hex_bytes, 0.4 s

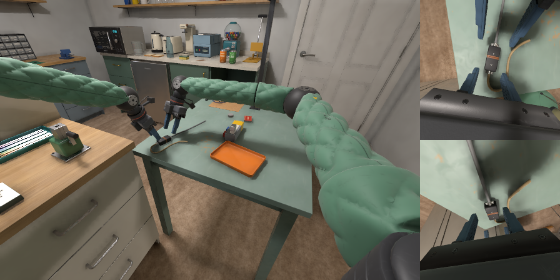R -193 428 720, -31 90 -32, 72 0 -69, 56. L -250 425 658, 26 93 27, 72 0 -69, 48. Camera 485, 0 57 82, 100 0 0

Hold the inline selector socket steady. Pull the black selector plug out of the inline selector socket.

7FB8109D48028037FC9047F57FE9D18008007FF904
